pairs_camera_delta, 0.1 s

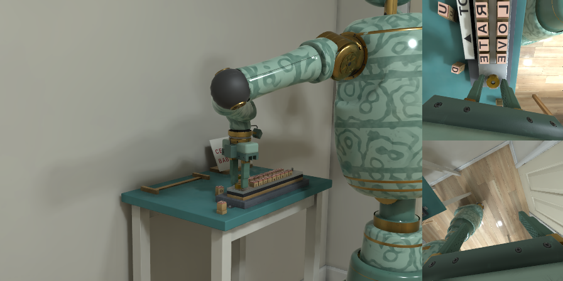R 682 -240 1973, -1 98 17, 78 -10 62, 110. L 81 120 1500, -1 98 17, 59 14 -79, 36. Base. Camera 438, 1 -99 -17

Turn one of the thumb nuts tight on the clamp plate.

R: position x=+0 y=+0 z=+0 | L: position x=+0 y=+0 z=+0 rotation rx=-0.1 ry=+10.8 rz=+1.9 grip=-36 | base forward=+0 left=+0 turn_left=+0.0
